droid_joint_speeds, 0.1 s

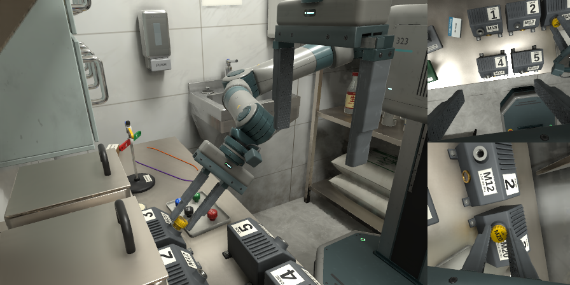R joints 72 17 -83 89 29 -77 7, 798 -23 79, 71 0 -71, 66 -36 66, 29. L joints 96 29 -67 80 90 -116 52, 674 207 327, 0 0 -100, 0 -100 0, 128. Torso joints 616. Camera 949 487 480, -38 -84 -39, -90 43 -4

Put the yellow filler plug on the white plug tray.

[0.40, -0.01, -0.58, 0.00, 0.29, 0.25, -1.69, 1.00, 0.00, 0.00, 0.00, 0.00, 0.00, 0.00, 0.00, 0.00, 0.000]
